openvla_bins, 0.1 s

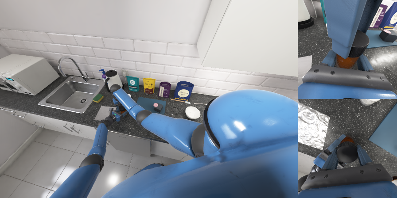R -237 74 880, 0 64 77, 89 -36 30, 58. L -234 107 926, 50 -39 77, 85 41 -34, 60. Base. Head -29 50. Camera 826, 0 -64 -77

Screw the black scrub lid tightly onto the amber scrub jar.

128 129 130 128 128 128 131 128 128 128 128 128 128 136 128 128 128 128 128
